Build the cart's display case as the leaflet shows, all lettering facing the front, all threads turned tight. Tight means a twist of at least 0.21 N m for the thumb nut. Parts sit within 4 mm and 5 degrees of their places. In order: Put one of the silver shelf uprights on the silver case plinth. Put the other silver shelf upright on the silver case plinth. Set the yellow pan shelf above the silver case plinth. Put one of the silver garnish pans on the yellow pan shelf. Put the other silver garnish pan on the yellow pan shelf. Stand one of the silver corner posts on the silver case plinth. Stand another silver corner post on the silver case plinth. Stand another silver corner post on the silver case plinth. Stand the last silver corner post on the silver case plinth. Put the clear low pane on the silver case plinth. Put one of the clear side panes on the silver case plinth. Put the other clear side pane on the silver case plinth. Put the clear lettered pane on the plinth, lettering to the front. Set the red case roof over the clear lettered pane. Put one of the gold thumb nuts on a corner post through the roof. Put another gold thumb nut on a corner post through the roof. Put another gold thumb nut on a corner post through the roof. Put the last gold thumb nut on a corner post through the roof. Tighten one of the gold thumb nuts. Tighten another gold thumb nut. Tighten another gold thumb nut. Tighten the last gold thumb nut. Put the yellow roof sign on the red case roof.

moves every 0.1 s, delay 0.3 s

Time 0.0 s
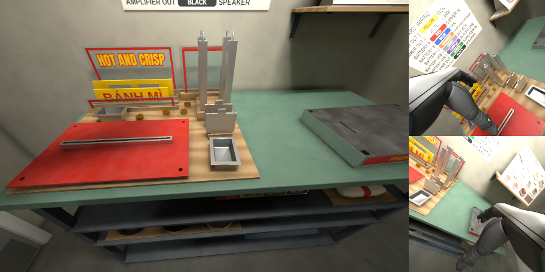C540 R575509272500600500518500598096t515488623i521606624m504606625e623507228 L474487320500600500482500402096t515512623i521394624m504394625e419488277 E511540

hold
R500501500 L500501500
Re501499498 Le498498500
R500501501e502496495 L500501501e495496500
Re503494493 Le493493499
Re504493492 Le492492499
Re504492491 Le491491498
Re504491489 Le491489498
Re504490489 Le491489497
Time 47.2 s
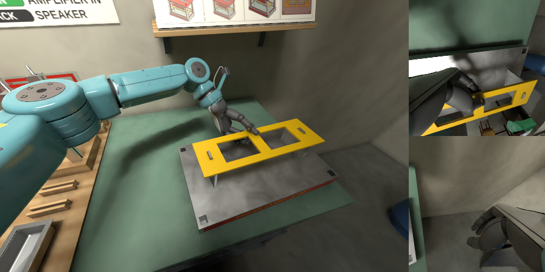C545 R614550305500600500564500577017t515531624i521564626m504563625e636536234 L534572320584509446509400498001t516462624i521447625m505446625e439539297 E500545

Lt500501500i500499500m500499500
Lt500501500i500498500m500498500
Lt500502500i500498500m500497500
Lt500505500i500493500m500493500
Lt500508500i500491500m500492500
Lt500506500m500493500
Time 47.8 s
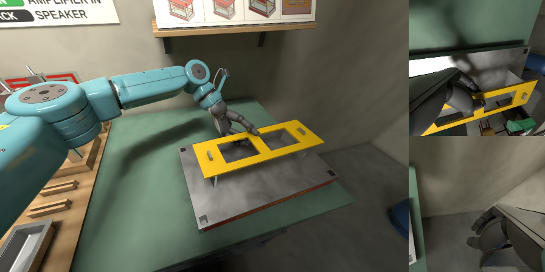C545 R614550305500600500564500577017t515531624i521564626m504563625e636536234 L534573320584508446509400498005t515464624i521445625m505444625e439540297 E500545

hold
L498500502
L486499510
L472498517500499501500t500503500i500497500m500497500
L464499515502496502500t500506500i500493500m500494500
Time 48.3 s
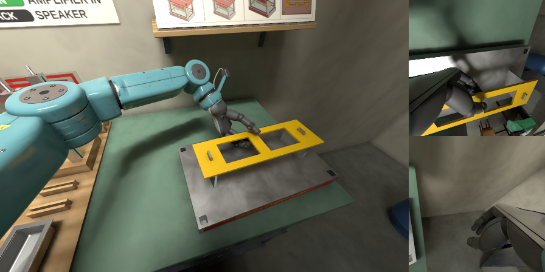C545 R614550305500600500564500577017t515531624i521564626m504563625e636536234 L534573320584508446509400498021t515471624i521436625m504435625e439540298 E500545

L463500507505492505500e460486495
L463500498508489508500
L461499491509487509500
L457496485508487510500
L453492482508488512500
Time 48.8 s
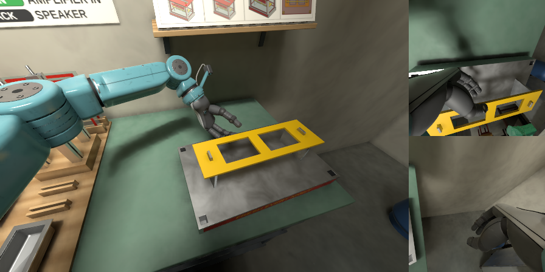C545 R614550305500600500564500577017t515531624i521564626m504563625e636536234 L520572325587513452513401496031t515476624i521430625m504430625e428538296 E500545

L450490482507490512500e458470471
L448490482505492512500e460475468
L447489483504493511500e463482468
L446490483503493510500e466488466
L446490483502494510500
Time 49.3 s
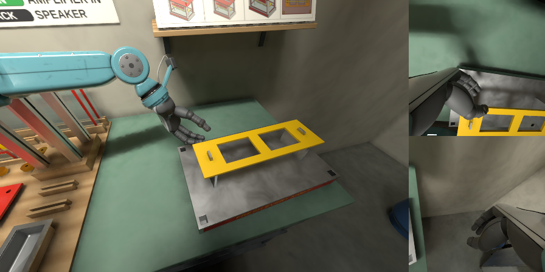C545 R614550305500600500564500577017t515531624i521564626m504563625e636536234 L496571319590536476534407486034t515477624i521428625m504429625e402524284 E500545

L446490483502495509500
L446490483502495509500
L446492483502495509500
L446493484502495508500
L446494484502495508500
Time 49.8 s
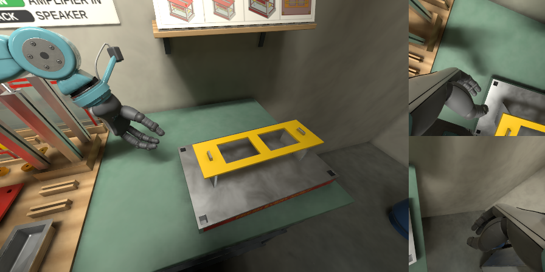C545 R614550306500600500564500577017t515531624i521564626m504563625e636536234 L467566310584553491551415486034t515477624i521428625m504429625e383519265 E500545

L445496484502496508500
L445498485502496508500
L444500487502495508500
L444501488502495508500
L444502489502495509500
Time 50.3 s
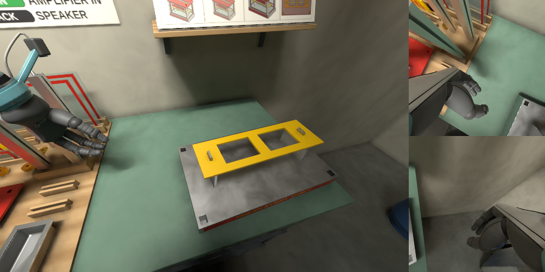C545 R614550306500600500564500577017t515531624i521564626m504563625e636536234 L438563302577564502564424488034t515477624i521428625m504429625e370527244 E500545

L444503490502495509500
L444503492501495509500
L443504493501495510500
L443505495500495510500
L443505496499495511500
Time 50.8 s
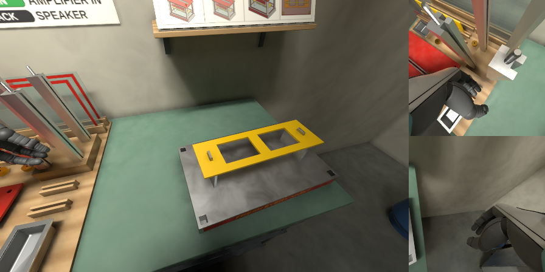C545 R614550306500600500564500577017t515531624i521564626m504563625e636536234 L408564295566574513575434492034t515477624i521428625m504429625e366539226 E500545

L443506498498495511500
L444507499497496512500
L444508499496496512500e501502501
L444508499495495512500e500501503
L444508499494495513500e500498506
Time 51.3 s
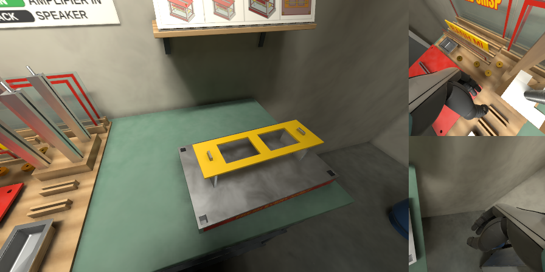C545 R614550306500600500564500577017t515531624i521564626m504563625e636536234 L378567293551584519586449500034t515477624i521428625m504429625e366545218 E500545

L445507499493495514500
L445507499493495514500
L444507499493495514500
L444507498492495514500
L446506498491494514500
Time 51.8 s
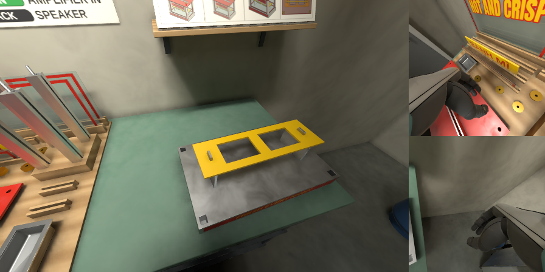C545 R614550305500600500564500577017t515531624i521564626m504563625e636536234 L348571292529594515594469512034t515477624i521428625m504429625e365544219 E500545

L453505498492495513500
L463504499494496510500
L479502499496498506500
L493500500
hold
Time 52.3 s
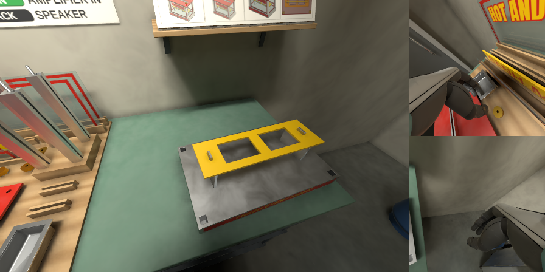C545 R614550305500600500564500577017t515531624i521564626m504563625e636536234 L319575290506600503597494524034t515477624i521428625m504429625e366540226 E500545

hold
R500499500
R500494499e500496500 L500495500e500495499
R500486498e500489499 L500486499501500500500e500487498
R500478498501500500500e499484501 L500477499e501480498
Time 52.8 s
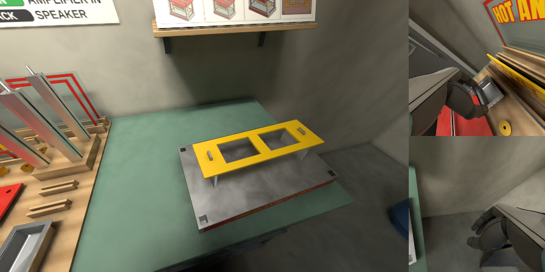C545 R614550305500600500564500577017t515531624i521564626m504563625e636536234 L313575289500600500597500526034t515477624i521428625m504429625e366540229 E500545

R500476499e499484503 L500476499e502478499
R500480500e499486504 L500479500e502479500
R500484501e499487502 L500484500e501482500
R500487500e498488501 L500487500e500484500
R500488500e498489500 L500489501e500485500
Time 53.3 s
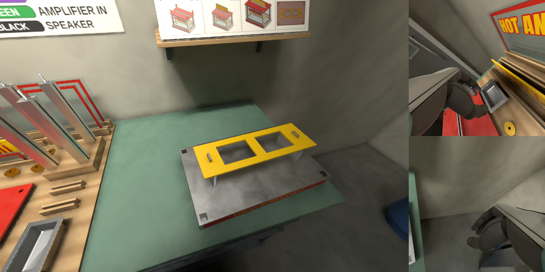C545 R614547308500600501564499577017t515531624i521564626m504563625e636537238 L313573292500600501597499526034t515477624i521428625m504429625e366539232 E500545

R500489501e498491502 L500488501e500486500
R500490501e498492502 L500489500e500487500
R500491500e498493502 L500490500e500488500
R500491500e498495503 L500491501e500489500
R500492501499500500500e497497505 L500493501499500500500e500490501
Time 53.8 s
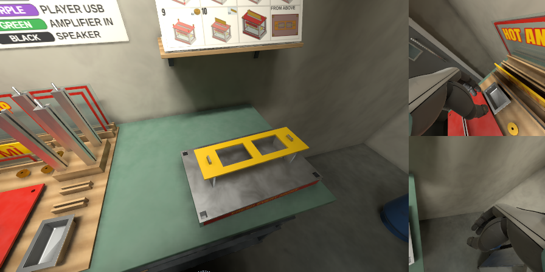C545 R614547312500600501564499577017t515531624i521564626m504563625e635538242 L313572296500600501597499526034t515477624i521428625m504429625e366537235 E500545

R500496502e498497503 Le500492501
Re499498499 Le501496500
Re499500498 Le501501500
hold
hold
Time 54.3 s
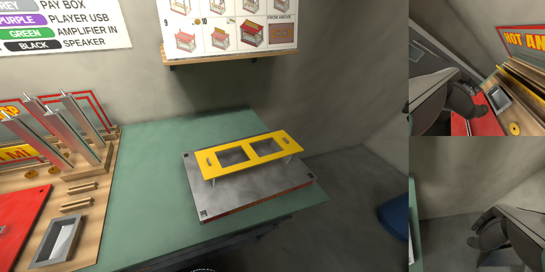C545 R614549314500600500564500577017t515531624i521564626m504563625e634540246 L313574298500600500597500526034t515477624i521428625m504429625e367537238 E500545

R500500500 L499515501
L499532502
L498543503
L499545503
R500500500 L499540502500500501500
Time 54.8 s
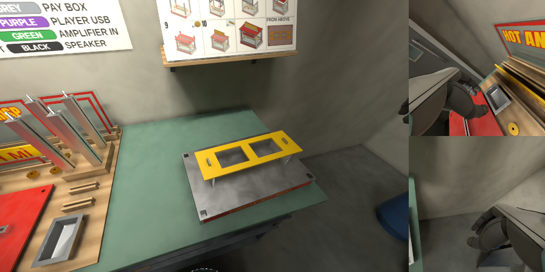C545 R614550315500600500564500577017t515531624i521564626m504563625e634541246 L313580299500600500597500526034t515477624i521428625m504429625e367538239 E500545

L500531501
L500517501
L500505500
hold
hold
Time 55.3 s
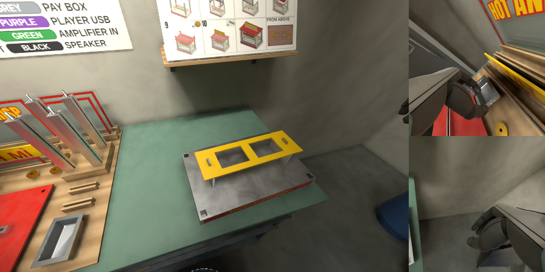C545 R614550315500600500564500577017t515531624i521564626m504563625e634541246 L312600300500600499597501526034t515477624i521428625m504429625e367542240 E500545

L500500500
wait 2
L499512501501501500500
L498523501
L498527501
L499524500
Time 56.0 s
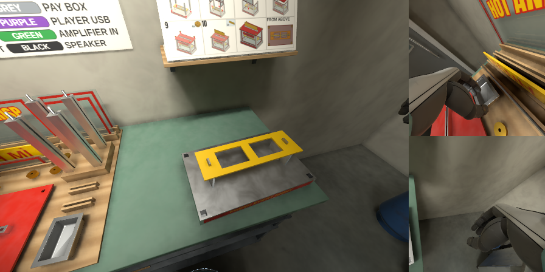C545 R614550315500600500564500577017t515531624i521564626m504563625e634541246 L312601300500600500597500525034t515477624i521428625m504429625e367543240 E500545

L500514500
L500505500
hold
Lt500498500i500502500m500503500
Lt500496500i500504500m500505500
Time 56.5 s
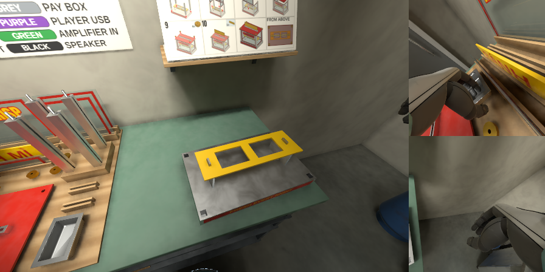C545 R614550315500600500564500577017t515531624i521564626m504563625e634541246 L311612300500600501597500525034t515477624i521428625m504429625e368545242 E500545

hold
Lt500496500i500504500m500505500
Li500504500m500505500
Lt500497500m500505500
Lt500497500i500504500m500505500
Lt500497500i500504500m500505500
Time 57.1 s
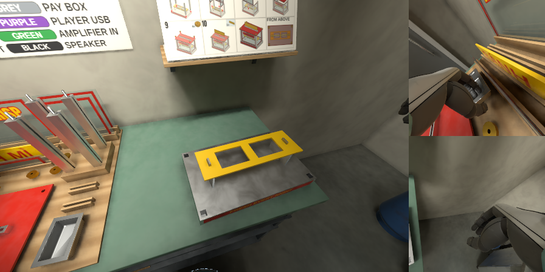C545 R614550315500600500564500577017t515531624i521564626m504563625e634541246 L312612301500600501597500525025t515474624i521432625m504434625e368545242 E500545

Lt500497500i500504500m500505500
Lt500497500i500504500m500505500
Lt500497500i500504500m500505500
Lt500497500i500504500m500505500
Lt499496500i500504500m500505499
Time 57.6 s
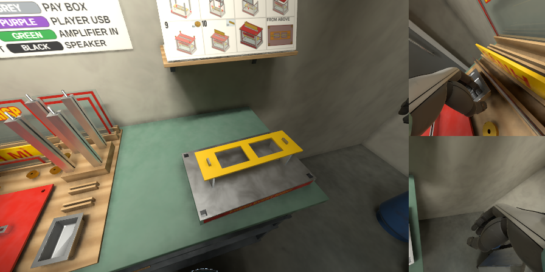C545 R614550315500600500564500577017t515531624i521564626m504563625e634541246 L312612301500600501597500525015t516470624i521438625m505441625e368545242 E500545

Lt499501500i500504500m500500499
Li500504500
Lt500501500i500505500
Li500505500
Lt501491498i500503498m500502499
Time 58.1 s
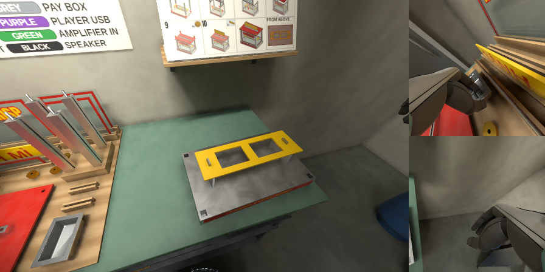C545 R614550315500600500564500577017t515531624i521564626m504563625e634541246 L311612301500600501597500525008t515468625i521444625m504446626e368545242 E500545

Lt501483495i499507496m500504498
Lt502478492i499510494m500506497
Lt502481493m500505498
Li499511495m500506498
Lt502483494
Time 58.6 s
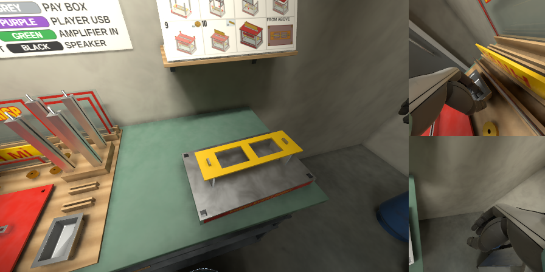C545 R614550315500600500564500577017t515531624i521564626m504563625e634541246 L312612301500600501597500525005t515467624i521447625m504446624e368545242 E500545

hold
L500500500500500499500
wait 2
L501492500499500504500
L502484500498500509500
L502482500497500513500
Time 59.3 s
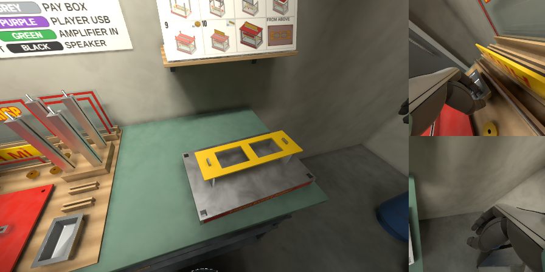C545 R614550315500600500564500577017t515531624i521564626m504563625e634541246 L311612300500600500597500525003t515465624i521447624m504447624e368545243 E500545

L502486500496500516500
L501489500496500518500
L501489500496500518500t501486495i499510496m501506497
L503486500496500518500
L504483501497501516500
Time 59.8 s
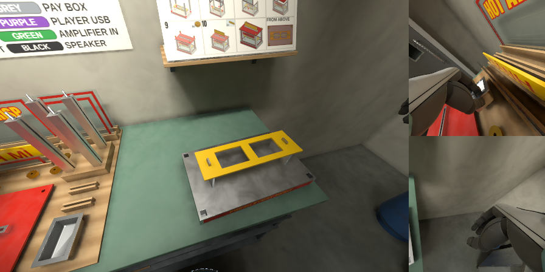C545 R614550315500600500564500577017t515531624i521564626m504563625e634541246 L312605300482598496595519524000t516462623i521448624m504448624e367544241 E500545

L508477501502504507500
L512471500508507497500
L515467500511509492500
L518467502511510490500
L521468503511511489500
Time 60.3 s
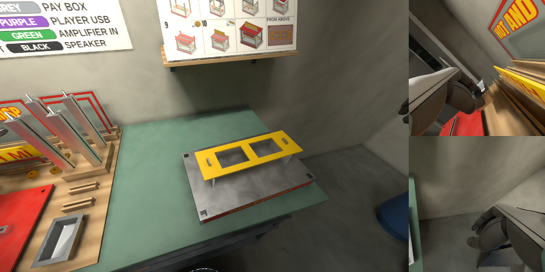C545 R614550315500600500564500577017t515531624i521564626m504563625e634541246 L313596300456590493587544521000t516462623i521448624m505448624e367544239 E500545

Re499500500 L524468504510512489500e499503474
L526467504510513490500
L529466505509513490500
L532465505509514491500
L534465506508515492500
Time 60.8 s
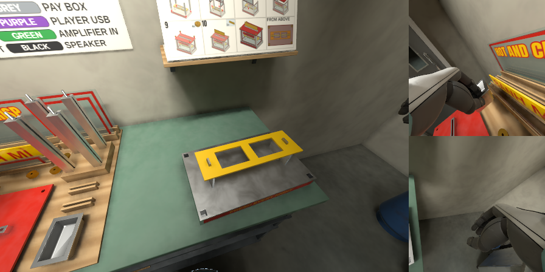C545 R614550315500600500564500577017t515531624i521564626m504563625e634541246 L324579303473595519596525510000t516462623i521448624m505448624e365543223 E500545

L536465506507516493500
L538464506506516493500
L540465506506516494500t500487496m500507497
L541466506505517495500
L542467506504518496500
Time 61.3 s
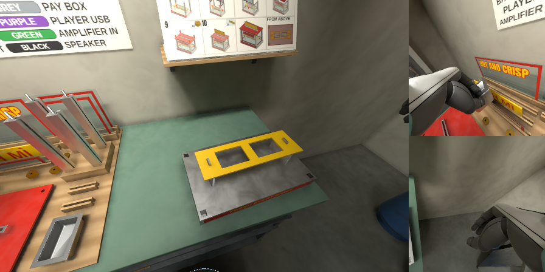C545 R614550315500600500564500577017t515531624i521564626m504563625e634541246 L342560306496592538599510486000t516462623i521448624m505448624e366544216 E500545

L544468506504518496500
L545470506504518497500
L546473507503519498500
L546476508502519498500
L546480508502518498500
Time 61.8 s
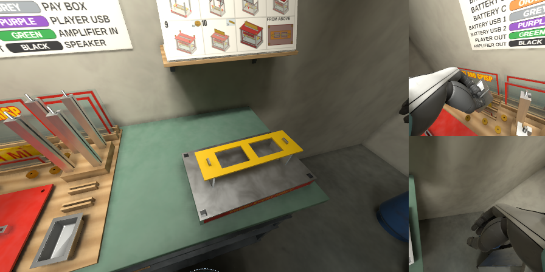C545 R614550315500600500564500577017t515531624i521564626m504563625e634541246 L365542310517588544590504457000t515462623i521448624m505449624e366542219 E500545

L547486509501518499500
L548491509500519500500
L549496511500519499500e504489517
L549500512500519499500e504489517
L549503511499519500500e504489518
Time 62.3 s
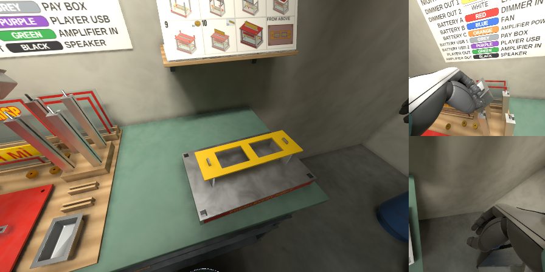C545 R614550315500600500564500577017t515531624i521564626m504563625e634541246 L391530314534586539570504429000t515462623i521448624m505449624e366537228 E500545

L549507512498519500500e505489520
L549509512499519500500
L549510511499519500500
L549512510499519500500i499510496m500507496
L550513511499518499500
